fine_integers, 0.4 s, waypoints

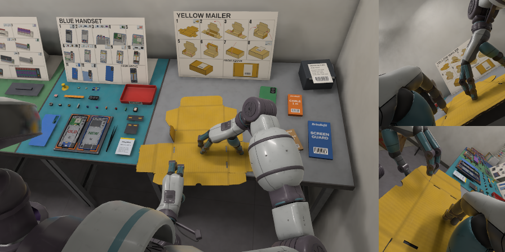R 611 -202 20, 1 3 -100, -18 98 3, 119, tips 22 -14 152, 30 130 154, 5 131 154. L 451 -89 43, 69 18 -70, -68 -18 -71, 49, tips 21 -20 153, 30 -90 154, 5 -90 155. Base. Camera 22 -358 986, 55 25 -79, 29 -95 -10
61063,-20165,2024,-2761,31191,426,11900,2187,-1383,15186,2989,12962,15359,540,13113,15392,45093,-8857,4345,-19338,14949,-6203,4927,2075,-2042,15343,2990,-9002,15441,546,-9017,15476,0,0,0

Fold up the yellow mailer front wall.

61039,-20180,1036,-2761,31343,40,11900,2253,-1113,15274,2996,12954,15362,521,12999,15597,48968,-7851,7279,-20653,15956,-5064,3427,2230,-2985,15262,2988,-8982,15506,544,-9032,15482,3,-1,-1
